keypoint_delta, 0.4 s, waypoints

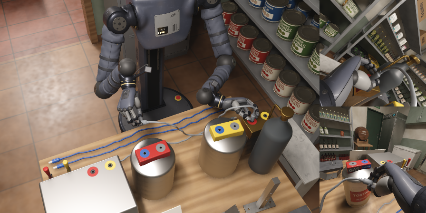R -69 1111 765, 41 80 -45, -38 -29 -88, 9, tips 15 33 124, 24 58 125, 5 57 125, -10 43 55, -22 42 50. L 393 1145 815, 49 0 -87, -87 0 -49, 22, tips 18 -29 125, 25 -66 126, 9 -64 125, -10 -43 56, -22 -42 51. Base. Camera 2165, 1 80 60, 100 -1 0

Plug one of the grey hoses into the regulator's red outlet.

R500500500497497492504503509t505536482i496479490m500486493r500500500l500500500 L506447495484576507493575509t497501500i499500500m497498500r500503509l501502507 B500500500
